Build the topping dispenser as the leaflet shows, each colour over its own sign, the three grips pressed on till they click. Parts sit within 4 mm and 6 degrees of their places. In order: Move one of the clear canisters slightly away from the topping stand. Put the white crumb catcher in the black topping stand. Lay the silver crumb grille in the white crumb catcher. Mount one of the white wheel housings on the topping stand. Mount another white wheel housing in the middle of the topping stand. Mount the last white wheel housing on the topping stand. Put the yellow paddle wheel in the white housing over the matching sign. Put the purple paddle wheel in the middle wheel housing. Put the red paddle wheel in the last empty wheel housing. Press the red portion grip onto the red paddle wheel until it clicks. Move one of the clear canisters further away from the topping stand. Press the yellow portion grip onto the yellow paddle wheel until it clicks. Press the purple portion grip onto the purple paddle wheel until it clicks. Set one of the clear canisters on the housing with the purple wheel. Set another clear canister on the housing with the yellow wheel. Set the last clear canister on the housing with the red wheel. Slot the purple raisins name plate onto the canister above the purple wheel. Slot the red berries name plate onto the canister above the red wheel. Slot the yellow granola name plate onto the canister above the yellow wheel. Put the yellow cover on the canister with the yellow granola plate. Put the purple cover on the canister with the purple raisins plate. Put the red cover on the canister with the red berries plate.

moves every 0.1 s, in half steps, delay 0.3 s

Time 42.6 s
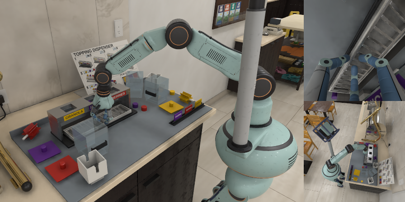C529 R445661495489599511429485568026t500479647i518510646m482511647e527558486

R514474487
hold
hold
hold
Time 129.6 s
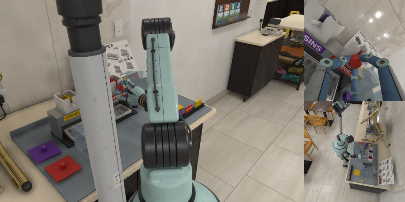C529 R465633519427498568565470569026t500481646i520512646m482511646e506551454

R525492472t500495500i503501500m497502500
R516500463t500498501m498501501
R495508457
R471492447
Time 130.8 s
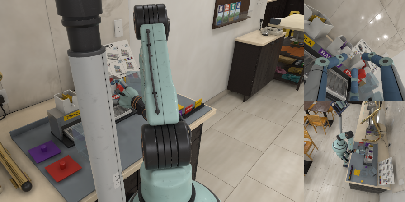C529 R459623497427498568565469569042t500472647i526514646m475515647e500539444

B500498500
B500495500
B500492500
B500489500
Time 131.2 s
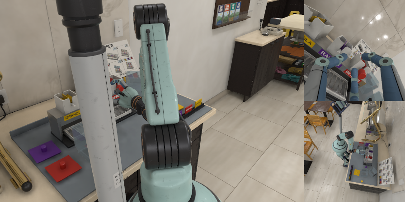C529 R459623497427498568565470569042t500472647i526514646m475515647e500539444

R500500500 B500486500
B500482500
B500479500
B500476500
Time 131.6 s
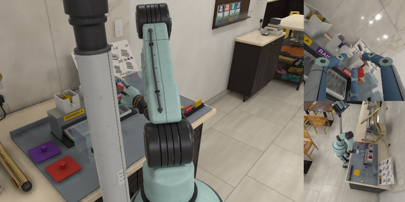C529 R461623499427498568565470569042t500472647i526514646m475515647e503539446

B500474500
B501472499
B501470499
B500468500
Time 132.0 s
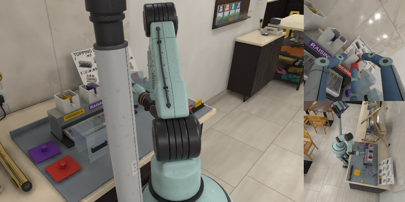C529 R467623506427498568565470569042t500472647i526514646m475515647e509539452

B500466500
B500464500
B500463500
B500462500
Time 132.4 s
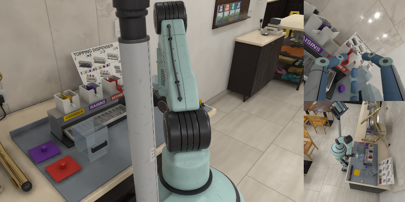C529 R476623515427498568565470569042t500472647i526514646m475515647e518539462

B501462500
B501461500
B500461499
B500461499
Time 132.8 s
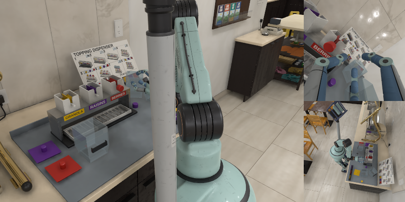C529 R487623527427498568565470569042t500472647i526514646m475515647e529539473

B500461500
B500462500
B500464500
B500465500
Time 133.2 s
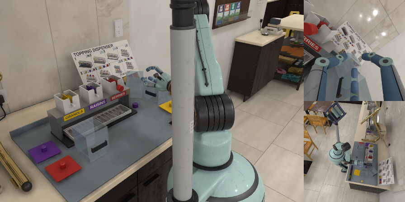C529 R499623539427498568565470569042t500472647i526514646m475515647e541539486

B500465500
B501468500
B501470499
B500472499
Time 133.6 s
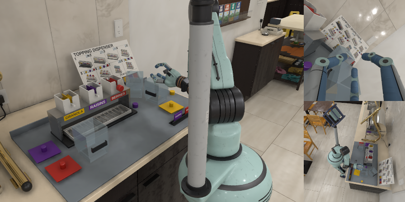C529 R510623551427498568565470569042t500472647i526514646m475515647e552539497

B500474500
B500476500
B500480500
B500483500
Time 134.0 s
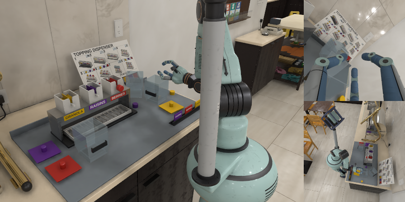C529 R519623561427498568566470569042t500472647i526514646m475515647e561539507

B500486500
B500488500
B500492500
B500495500
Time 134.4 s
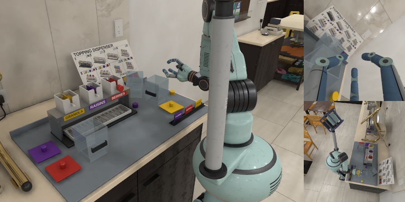C529 R526623567427498568566470569042t500472647i526514646m475515647e568539514

hold
hold
R481486502510498489500t500497500i501501501m499500500
R460474500522496475500t500486500i512507501m488506500
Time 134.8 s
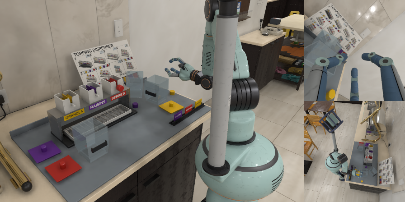C529 R529623570427498568566470569042t500472647i526514646m475515647e570539517

R439472487530492459500t500474500i522513500m478512500
R427480472533490447500t500466500i530517500m470517500
R425486462537488440500t500463499i533519499m466520499
R428490457540486435500t500475499i524514499m476514499
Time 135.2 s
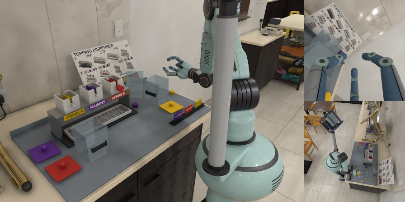C529 R524620570426499567561459567048t500468647i528516647m472516647e568536513

R433494455540484435500
R437494457539480437500t500495499
R439496453539476437500t500498500
R441498452541474438500
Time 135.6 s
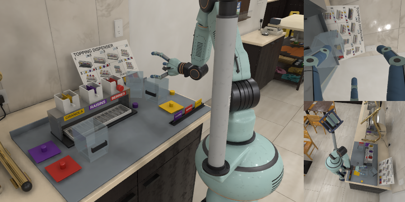C529 R508618563423515562529421554131t500426647i563536647m436537647e561526498

R445498449541472438500
R448498449540470439500
R449500447537464440500
R449502445536460442500
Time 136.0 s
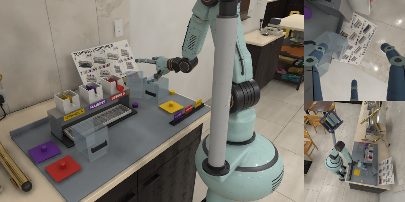C529 R495617552425533557480406528141t500421647i568539647m433539647e559519483

R450502443533458445500
R450502439531454444500
R452502435529450447500
R456504437527450451500
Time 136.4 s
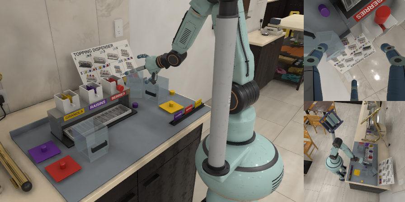C529 R484618541430550551438422491141t500421647i568539647m432539647e560515472

R466502451519462463500
R479502467512474477500
R483504471509478482500
R483504471506478483500
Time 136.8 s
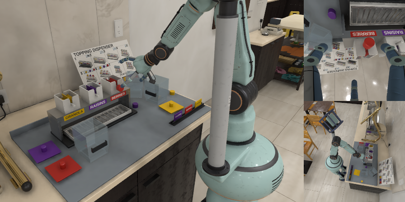C529 R474619527437567540424457452141t500421647i568539647m432539647e561514466

R485504477507484486500
R491502487504492493500
R496502494501496498500
hold
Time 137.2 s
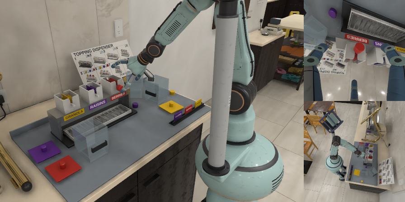C529 R470619520442574534428474435141t500421647i568539647m432539647e560514465

hold
hold
R494484486504492497500
R485468463508482493500
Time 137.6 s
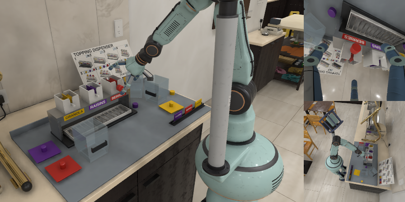C529 R469620518443575533430477432141t500421647i568539647m432539647e559514465

R476470432512466486500
R468486409512452477500
R460496399514442469500
R458504398516438463500
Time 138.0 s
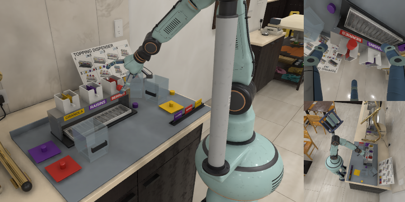C529 R467615513443576532436483425141t500421647i568539647m432539647e561513463

R460510401516434461500
R463514405513434462500
R464518408511434465500
R464520408509434464500
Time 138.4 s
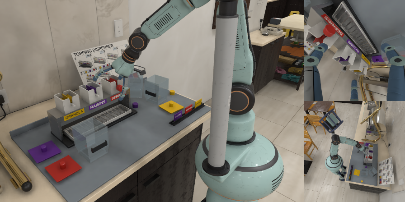C529 R459615491453586518473505404141t500421647i568539647m432539647e559513461

R462524407507432463500
R462530407504434466500
R462538407502438470500
R466544413501444471500
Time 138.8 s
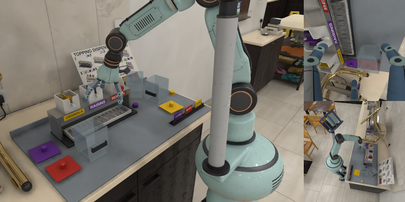C529 R451619470473596506525514404141t500421647i568539647m432539647e546517459

R475548435500458478500
R484544461499474484500
R494526481497488492500
R498508495498496499500
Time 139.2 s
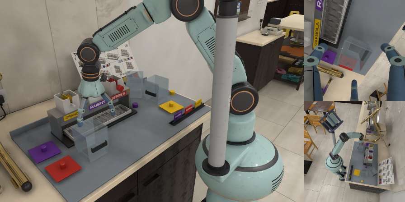C529 R444628451495600501566504425141t500421647i568539647m432539647e528527454

hold
R501500503500500500500
R499500502
hold
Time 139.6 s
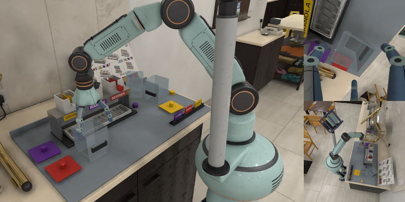C529 R443632447500600500572500431141t500421647i568539647m432539647e521532452

hold
hold
R501518498t500506500i496498500m504498500
R501536498
R501542498i496498500m504498500
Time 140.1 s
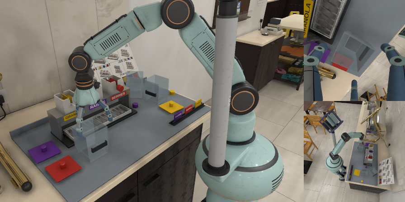C529 R443632447500600500572500431141t500421647i568539647m432539647e521532452

R500536500t500503500i496498500m504498500
R500522500i496498500m504498500
Rt500499500i496498500m504498500
Rt500496500i496498500m504498500
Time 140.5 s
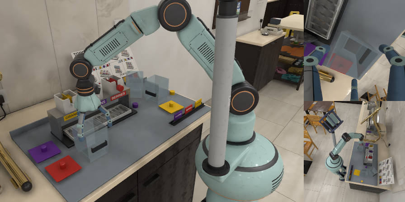C529 R443639447500600500572500431130t500427647i564537647m437536647e518534452

Ri496498500m504498500
Ri496498500m504498500
Ri496498500m504497500
Ri501500500m500499500
Rt500508501i495497501m506497501
Rt500515501i486492501m514493501
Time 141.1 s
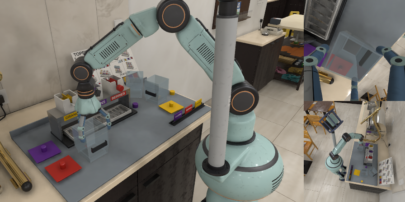C529 R443641447500600500572500431122t500424647i557533647m444533647e517535452

Rt500521501i477487500m523488500
Rt500517501i476487500m524487500
Rt500514501i476488500m524488499
hold
hold
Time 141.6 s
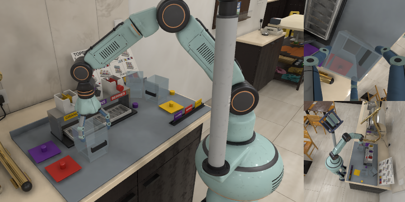C529 R443641447500600500572500431112t500434648i556531647m445530647e517535452

R504480497
R508462493
R523460478
R542468461
R560478443
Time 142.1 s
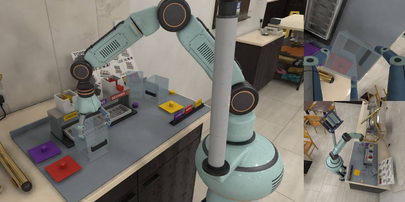C529 R443638447500600500572500431112t500434648i556531647m446530647e518534452

R570488433
R568502436
R559512447
R539522464
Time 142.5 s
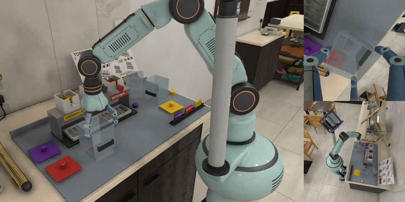C529 R454633437499600500572501431112t500434648i556531647m446530647e526527449

R522528480i475489500m524489499
R508520493
hold
hold
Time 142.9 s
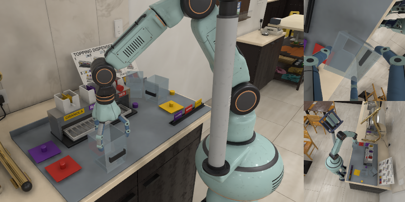C529 R464636427499600500572501431112t500434648i556531647m446530647e533523445

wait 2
R500500500
R502504501
R502508501500498500500
R500508500
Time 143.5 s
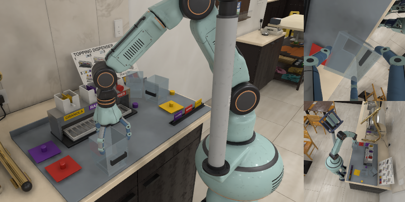C529 R465638426500600500572500431112t500434648i556531647m446530647e532524445

R500510500
R500510500
R500510500
hold
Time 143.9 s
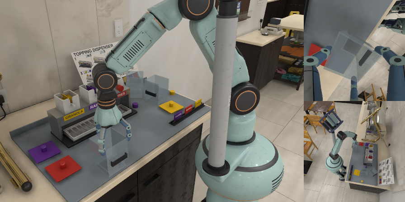C529 R465639426500600500573500432112t500434648i556531647m446530647e531524445

R500500500
Ri475490500m524490499
hold
hold
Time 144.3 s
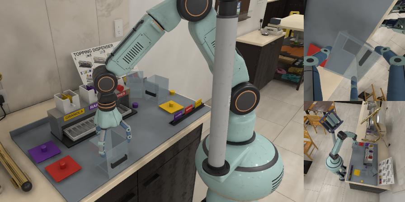C529 R465641426500600500573500432112t500434648i556531647m446530647e530525444

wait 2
Rt500512502i476490500
Rt500506501i488495501m511495501
Rt500499500i501500500m499500500
Rt500498500i502501500m498501500
Rt500496500i503502500m497502500
Rt500494499i505503500m494504500
R502500501t500496499i505504500m494504500
Rt500498499i502502500m496503500
hold
R498482499t500501500
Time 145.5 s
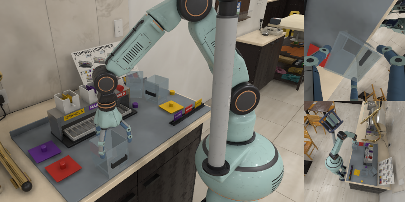C529 R465641426500600500573500432124t500429647i561534647m440533647e530525444

R498458499
R500458500
R502480501
hold
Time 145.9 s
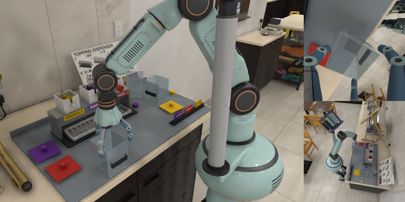C529 R465638426500600500573500432127t500428647i562535647m438535647e531524445

R498500499
Rt500501500
R507488513500502500500t500511500i490495500m509495500
R516468531502506501500
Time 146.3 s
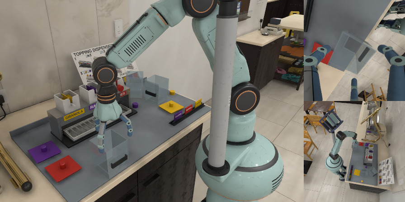C529 R465634426500600500573500432127t500429647i562535647m438535647e534523445

R530454556502512501500t500510500i491495500m509495500
R544452581503516499500t500505500i491495500m509495500
R551456598503520499500t500504500i491495500m509495500
R554458606504522502500t500504500i491495500m509495500
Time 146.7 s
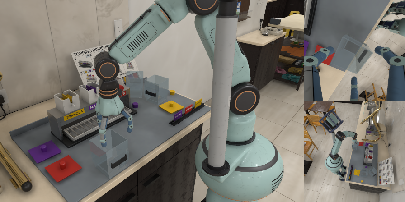C529 R468630431499600501571501429109t500438647i554531647m445531647e537521447

R556464607504524500500t500506500i491494500m510495500
R556468607504526500500t500508500i490494500m510495500
R556470610504528500500t500508500i490494500m510494500
R556474611506530501500t500508500i490494500m510494500
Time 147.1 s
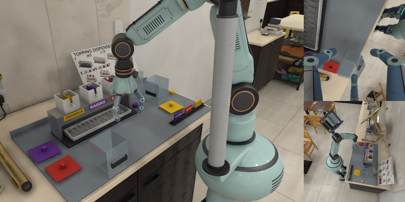C529 R479620452498600502559503419090t500444647i544526647m455526647e552515454

R557478612506532501500t500511500i495497500m505497500
R556482611505532503500t500512500i496498500m505497500
R556484611505532503500t500501499i497498499m503498499
R556486614505534503500t500504498i490495497m510494497
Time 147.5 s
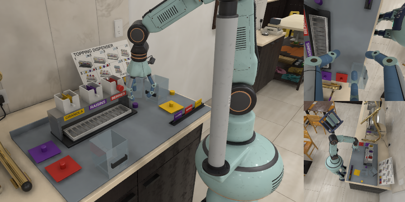C529 R491614475498600505540505409066t500453647i533519647m466519647e566511457

R555490616505536503500t500502499i499499499m502499499
R555496613505536503500t500509499i493496498m507496498
R554500615507536504500t500513498i488493496m512493496
R554504615507534504500t500516496i483490493m517490493
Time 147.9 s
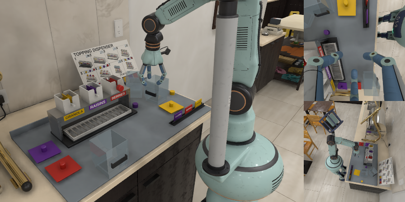C529 R503611500497600508516508402052t500461646i527515646m473516646e573511456

R555510618505534503500t500498501i507504502m493504502
R553516617504534505500
R551524616506534505500t500490503
R548530612506534505500
